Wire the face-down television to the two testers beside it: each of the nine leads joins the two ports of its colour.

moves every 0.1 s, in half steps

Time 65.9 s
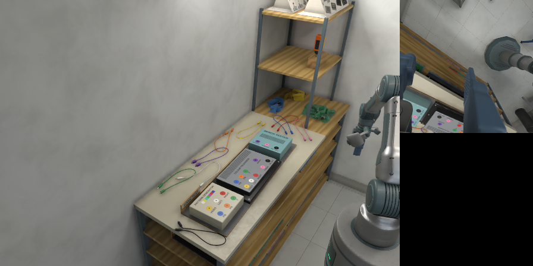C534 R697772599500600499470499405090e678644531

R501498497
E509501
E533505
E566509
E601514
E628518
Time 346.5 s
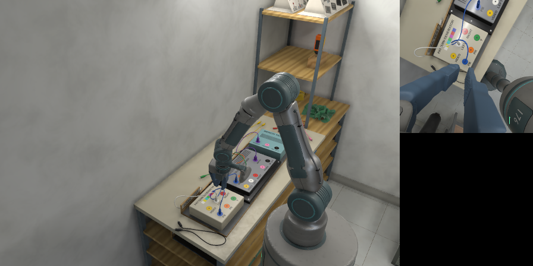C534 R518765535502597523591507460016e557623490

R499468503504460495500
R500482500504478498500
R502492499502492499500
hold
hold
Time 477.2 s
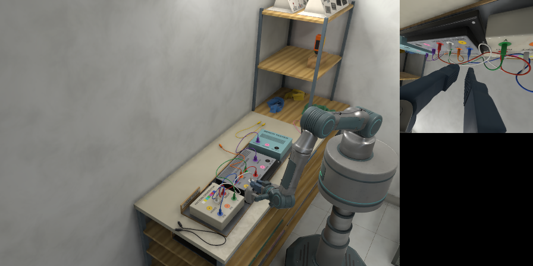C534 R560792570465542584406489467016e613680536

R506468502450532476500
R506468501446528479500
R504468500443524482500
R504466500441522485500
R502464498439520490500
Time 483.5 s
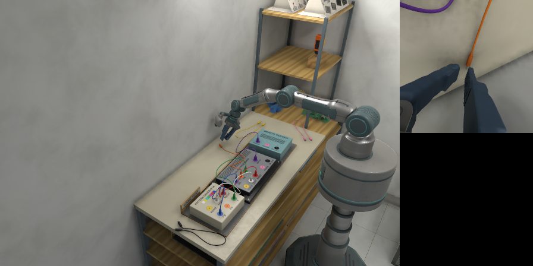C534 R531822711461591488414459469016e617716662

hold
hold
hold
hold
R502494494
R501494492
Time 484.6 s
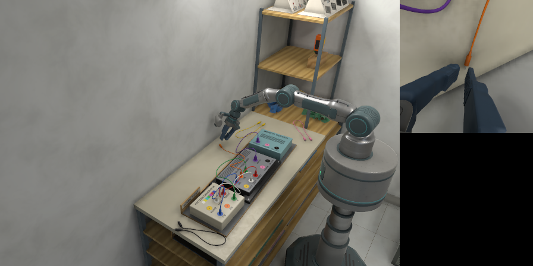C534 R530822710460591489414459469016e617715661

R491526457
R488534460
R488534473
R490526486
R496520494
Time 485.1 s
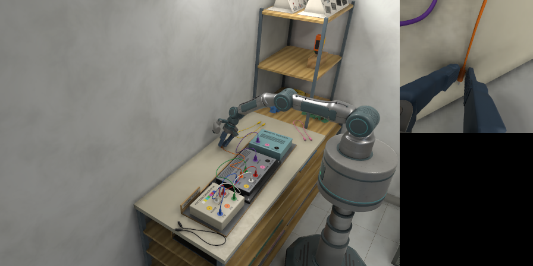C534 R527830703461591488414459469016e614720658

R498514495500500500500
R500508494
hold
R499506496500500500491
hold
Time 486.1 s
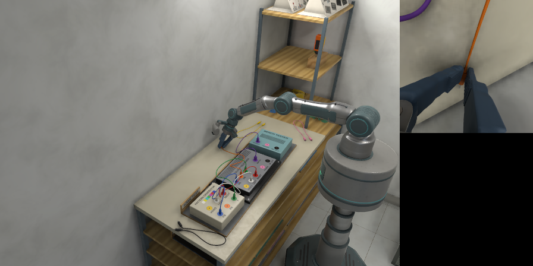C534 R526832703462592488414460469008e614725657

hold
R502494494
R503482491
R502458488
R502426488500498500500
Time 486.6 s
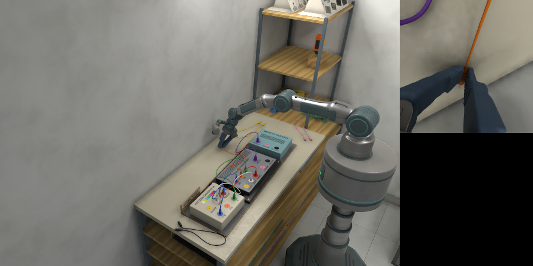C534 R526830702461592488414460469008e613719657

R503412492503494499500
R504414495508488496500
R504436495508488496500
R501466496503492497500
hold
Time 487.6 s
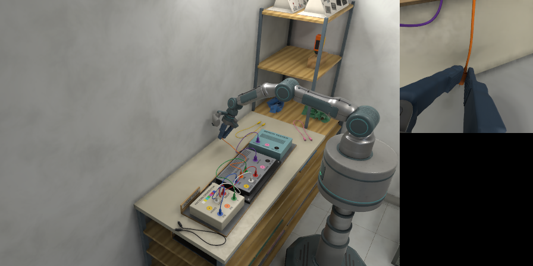C534 R526812701464593489416463461008e613702656

R503398499515482496500
R505376498522472490500
R505358498527464487500
R506356494531458483500
R506362480532456481500
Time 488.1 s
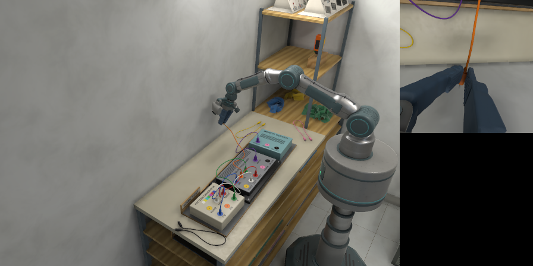C534 R527782701473596499427479435008e615680649

R506372461533454478500
R505396429531452474500
R505420407527450470500
R507448389525450466500
R506464381524450464500
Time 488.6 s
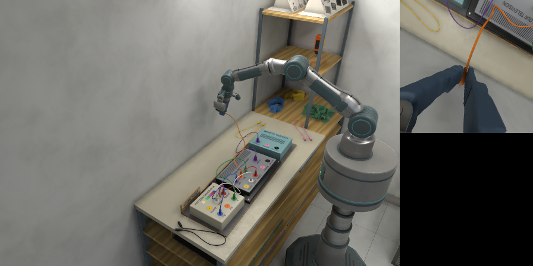C534 R528758684491598517461512409008e614662631

R508478378524452464500
R505484379523452466500
R506490382524452466500
R506490384524450467500
R506494386525450467500
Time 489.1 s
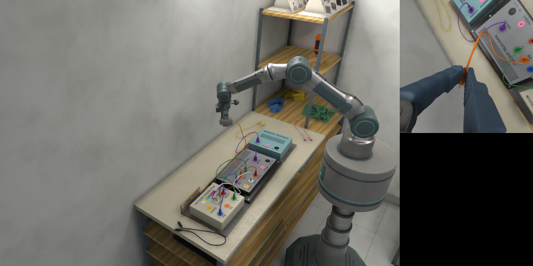C534 R529754654507592538509537408008e611656610

R504494388526452467500
R504496389527454469500
R502494392529452470500
R502494392530452471500
R501494393530452473500
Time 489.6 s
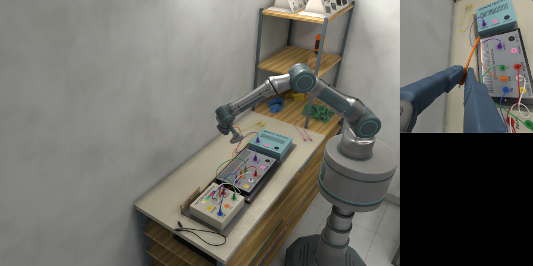C534 R530753626508577564557549434008e608657588

R500494394532454475500
R502494393535454476500
R501494390534452477500
R498492390534452478500
R499492390536454481500
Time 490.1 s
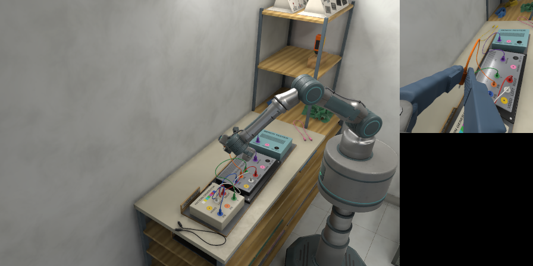C534 R529752598490554583586547480008e609660566

R498494387538454482500
R497496384541452486500
R497502384540454487500
R498518390541456486500
R498538401543458486500
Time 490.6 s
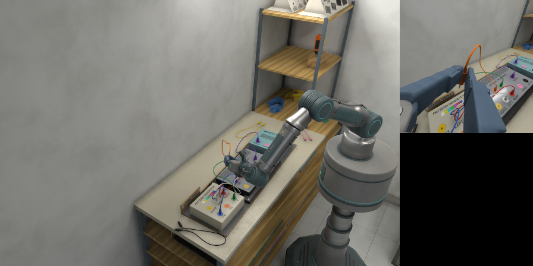C534 R528753568460527588590532531008e613669546

R497568424546460484500
R497594448546466484500
R498618475539474485500
R500630489530482488500
R502634499517490493500
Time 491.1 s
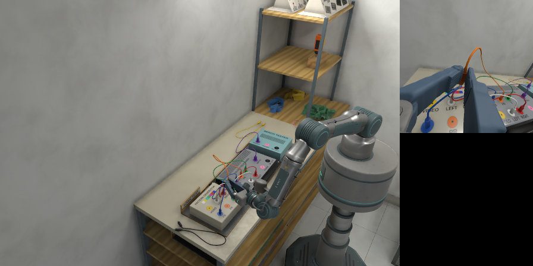C534 R527778555439503579579503561008e609696534

R502630502507496494500
R502604502502498498500
R504576502
R501538502
hold
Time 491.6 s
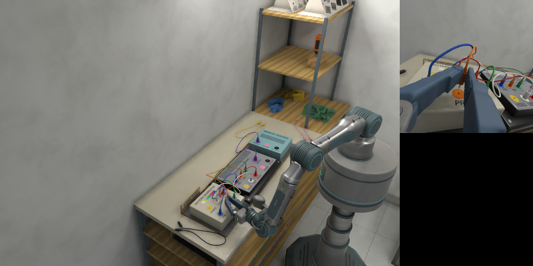C534 R527803555438501578578499562008e607720533

R501496501
hold
hold
hold
R503496502
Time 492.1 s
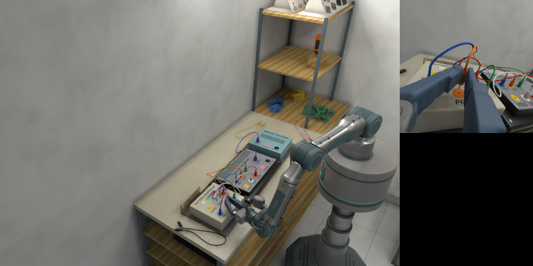C534 R527803555438502578578499562008e607720533

R504496505
hold
R502498504
hold
hold
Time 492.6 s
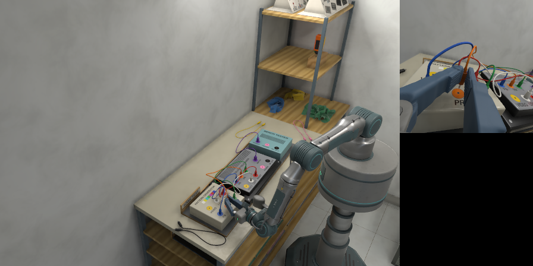C534 R527803556438502578578499562008e607720533

hold
R506504502
R506512502
R506516502
R504512501
R504510501
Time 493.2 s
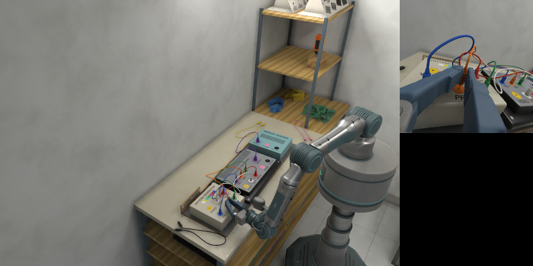C534 R527806556438502578578499562008e607723533

R502506501
R503504502
hold
hold
R502508501
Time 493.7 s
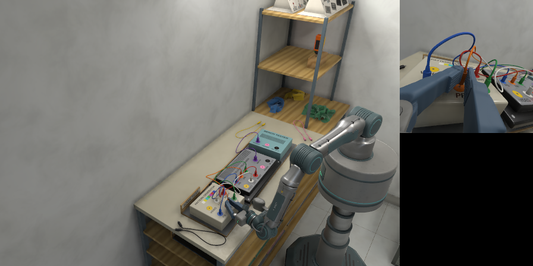C534 R527807556438501578578500562008e607724533

R502514501
R502520501
R502522501
R502528501
R502528501
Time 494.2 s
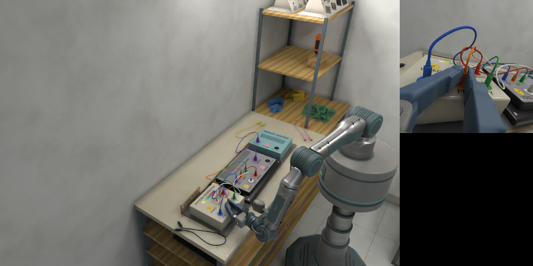C534 R527809556438500578578500562008e608728534

R502530502
hold
hold
R502510502
R502494502
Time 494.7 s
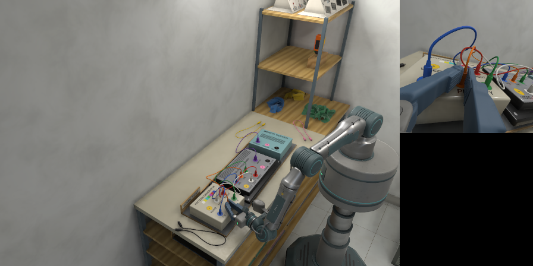C534 R527809556438500578578499562008e608729534

R503490503
hold
hold
hold
R503490500500500500500
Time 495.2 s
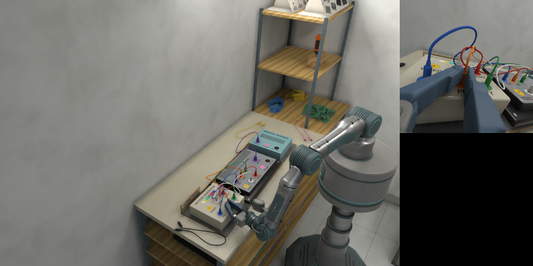C534 R527809556438502578578499562008e608726534

hold
hold
hold
R504504499
R504514499
R503512500
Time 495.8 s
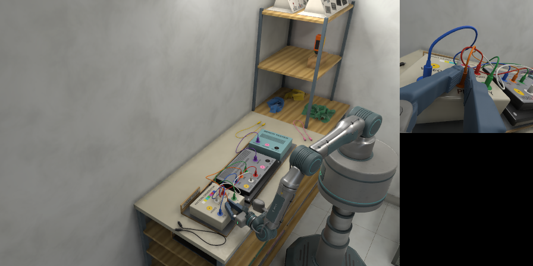C534 R527809556438501578578499562008e608727534

R504510502500500500508
R503506503499500499500
R506502500
R511498492
R523490481
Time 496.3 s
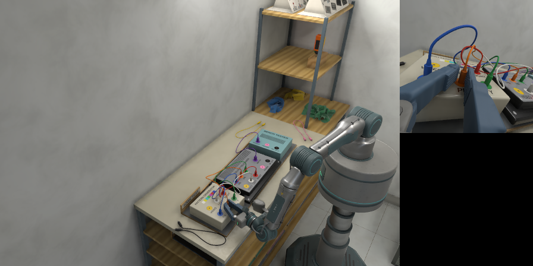C534 R528810555438502578578499562016e608727533

R534476469494502499500
R538464467490506498500
R529456477477516494500
R518456491463526489500
R509456499454532480500
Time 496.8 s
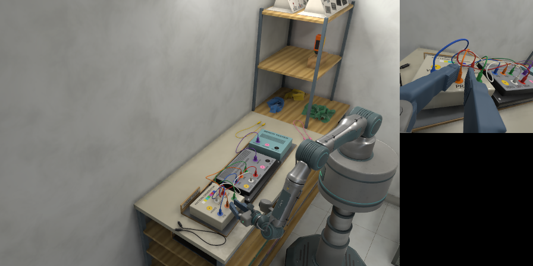C534 R534802549446516582584504554016e611712528

R508460502453530468500
R508460502453524461500
R508458501451518460500
R506458502448514465500
R504458502445512466500
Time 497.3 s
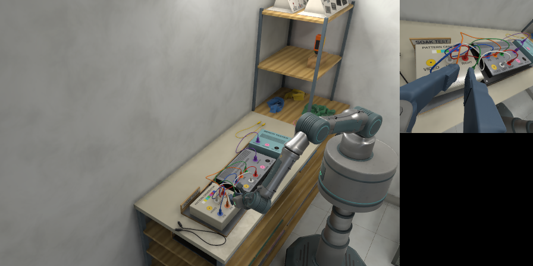C534 R536792549475562574593495536016e609685539

R503456499442508472500
R503454499439506475500
R501450498439500480500
R501446498443494485500
R500440500460476488500
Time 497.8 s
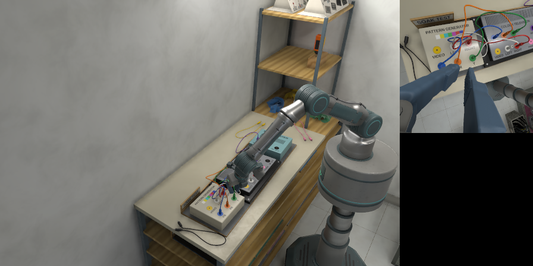C534 R536781548492594534592494538016e611663557

R499434502478458491500
R498434504491446491500
R500434504500440493500
R498434506505436494500
R499436507507436496500
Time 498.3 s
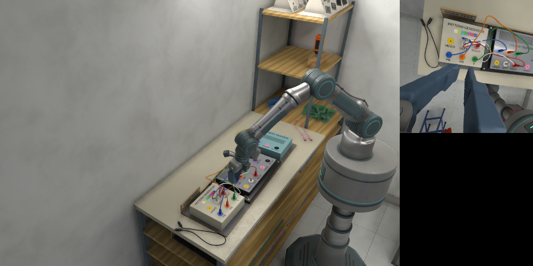C534 R534765548488597520565492576016e618650564

R500444506506446495500
R501456504505460497500
R500474504504478498500
hold
R503498501500498500500
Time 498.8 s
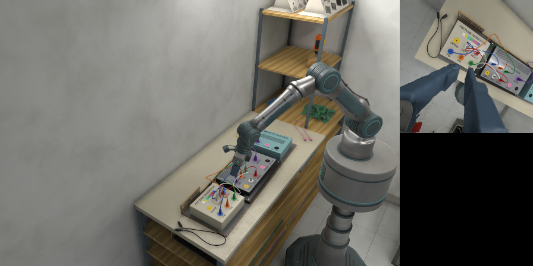C534 R534756549485597519539488591016e622646566

hold
hold
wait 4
R505498502
hold
hold
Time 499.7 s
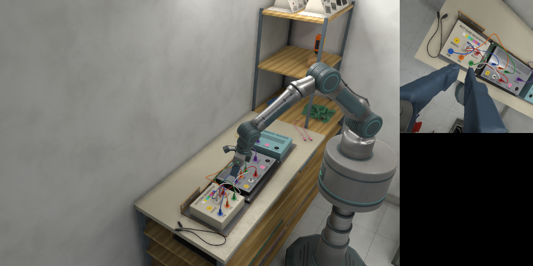C534 R534756549484597519539488591016e622645566

hold
R519494520500502500500
R539492545499504498500
R566490573499510496500
R583490591498514494500
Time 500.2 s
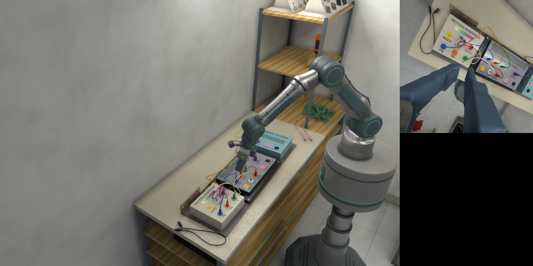C534 R543756559487597519543488590016e626640570

R592490602497518493500
R596492605496520491500
R597494607497522490500
R599496608497522490500
R598498607498522489500
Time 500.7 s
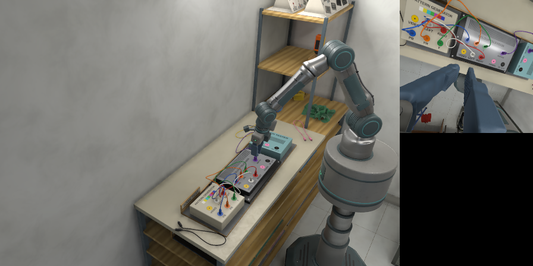C534 R567754586497599517557488581016e639628583

R598500608498522489500
R597502608497524490500
R598504609497524490500
R598508609498522488500
R598510609498522489500
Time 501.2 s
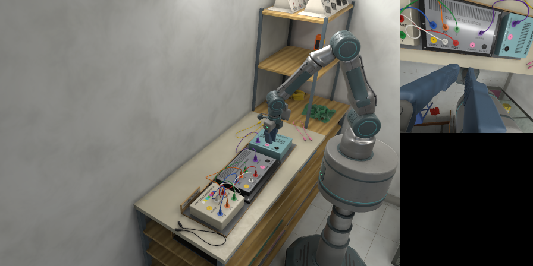C534 R591756613508599513571485569016e650623596

R597514606499522490500
R596518606500522489500
R596524606499522489500
R595528606499522489500
R593534603500522490500
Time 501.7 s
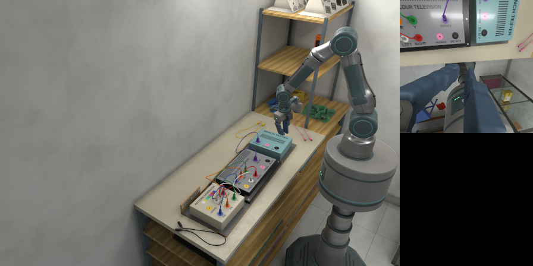C534 R615762640518598507582481554016e654622608

R593538601499522490500
R591546601499522490500
R589554598499522490500
R586564595499522488500
R583568593499522488500
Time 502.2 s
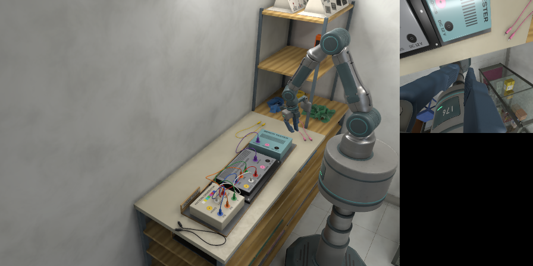C534 R637776664527596499589475538016e653629629

R580574589498522488500
R581576589500522489500
R581578589501520490500
R580576588500520492500
R580574588500520492500
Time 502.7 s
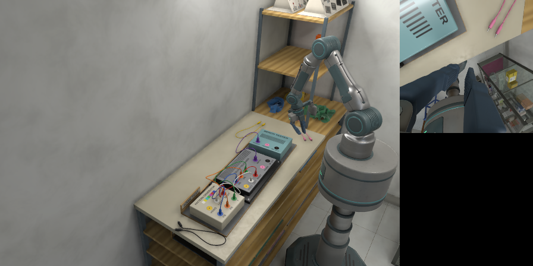C534 R657796687533594490593469521016e654646656

R581574589500520490500
R582572591499516492500
R583570592501512494500
R583566591
R577562586
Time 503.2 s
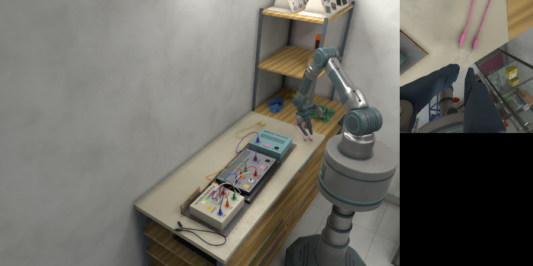C534 R677814709536592485593465511016e665667677

R563548571
R546534554
R525516529
R510506510
hold
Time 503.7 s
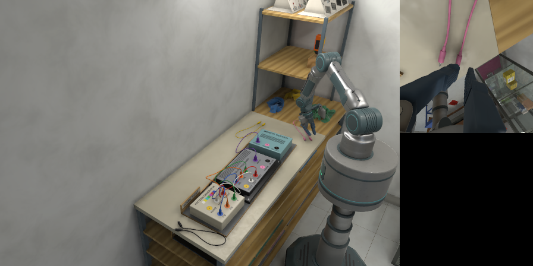C534 R685820719537592486593465511016e672676683

hold
hold
hold
R500498496
R498498496
hold
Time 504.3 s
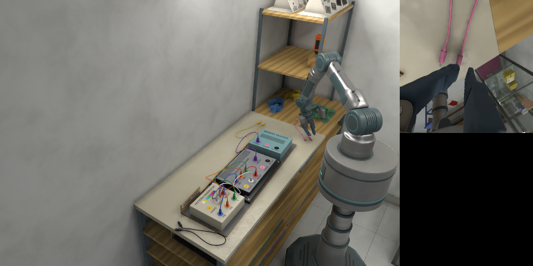C534 R685820719537592486593464511016e671677683

hold
hold
R496508506
R491522516502500500500
R493534518
R499538512502498498500
